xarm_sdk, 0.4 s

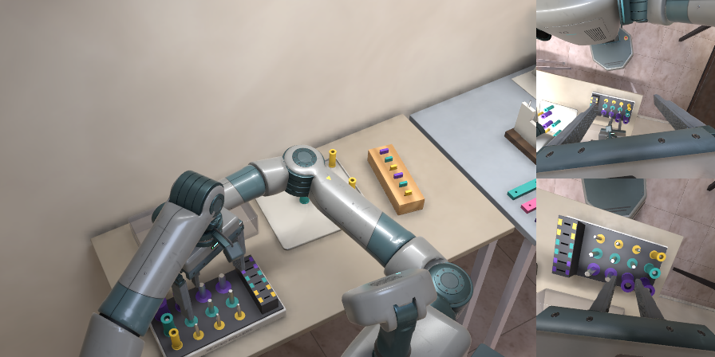R 607 34 146, 0 1 -100, 24 97 1, 43. L 369 134 488, 0 0 -100, 0 100 0, 128. Base. Camera -198 573 1550, 46 -49 -74, -76 -65 -4
right.set_servo_cartesian([606.6, 33.8, 145.6, 179.6, 0.2, 166.2])
right.set_gripper_position(283)
left.set_servo_cartesian([369.4, 133.5, 488.0, -179.8, 0.1, -179.9])
left.set_gripper_position(850)
base.move(0.0, 0.0, 0.0)

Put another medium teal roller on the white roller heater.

right.set_servo_cartesian([611.5, -82.2, 141.1, 180.2, 0.0, 163.9])
left.set_servo_cartesian([369.4, 134.0, 488.1, -179.9, 0.1, -179.9])
base.move(-0.1, 0.0, 0.0)
